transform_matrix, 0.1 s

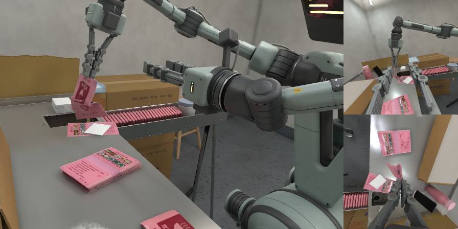R 658 -384 968, 31 -2 -95, 95 -5 31, 2. L 586 -155 1020, 7 -100 2, -100 -7 0, 45. Camera 891 308 1121, -56 -76 -34, -82 56 9
right matrix: 0.052 0.951 0.306 0.658 0.999 -0.048 -0.020 -0.384 -0.004 0.307 -0.952 0.968; gripper: 0.002
left matrix: 0.003 -0.998 0.070 0.586 0.018 -0.070 -0.997 -0.155 1.000 0.005 0.017 1.020; gripper: 0.045

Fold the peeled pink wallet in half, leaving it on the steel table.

right matrix: 0.087 0.892 0.443 0.674 0.996 -0.078 -0.039 -0.390 0.000 0.445 -0.896 0.943; gripper: 0.000
left matrix: 0.003 -0.998 0.070 0.581 0.017 -0.070 -0.997 -0.123 1.000 0.004 0.017 1.033; gripper: 0.049
